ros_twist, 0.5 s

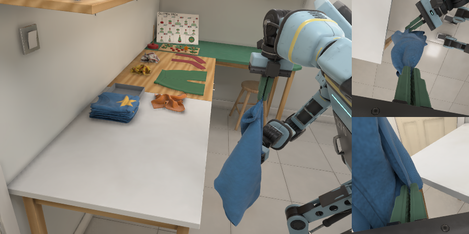R 467 66 76, 63 74 -24, 76 -65 -1, 3. L 450 112 371, 0 0 -100, -100 -3 0, 3. Base. Camera 622 887 691, 9 -87 -49, -99 -15 9

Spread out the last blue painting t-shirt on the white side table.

right_twist: {linear: {x: 0.001, y: -0.007, z: 0.000}, angular: {x: -0.01, y: 0.02, z: 0.12}}
right_gripper: {position: 0.006}
left_twist: {linear: {x: 0.001, y: 0.000, z: -0.001}, angular: {x: 0.00, y: 0.00, z: -0.28}}
left_gripper: {position: 0.006}
cmd_vel: {linear: {x: 0.000, y: 0.000}, angular: {z: 0.000}}
